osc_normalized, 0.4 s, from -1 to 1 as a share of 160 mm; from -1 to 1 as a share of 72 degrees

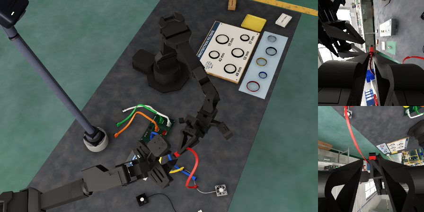R 409 8 345, 23 76 -61, -95 32 4, 29. L 420 43 329, 1 -96 -29, 10 29 -95, 5. Camera 643 -286 1234, -35 40 -85, 82 57 -7

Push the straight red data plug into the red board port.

[-0.188, -0.264, -0.085, 0.008, -0.019, 0.019, 0.11, -0.131, 0.322, -0.094, 0.161, -0.205, -0.205, 1.00]
